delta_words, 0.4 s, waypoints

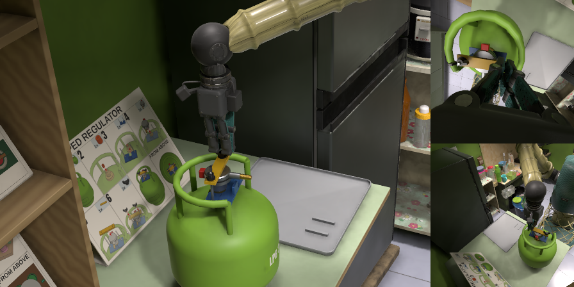R -46 810 1299, 1 100 -1, 41 1 91, 4. Camera 1167, -4 53 85, 100 7 0

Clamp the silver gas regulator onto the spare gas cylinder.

R right 1 up 1 away 1 tipaway 1 cw 55 tipright 1 open 39
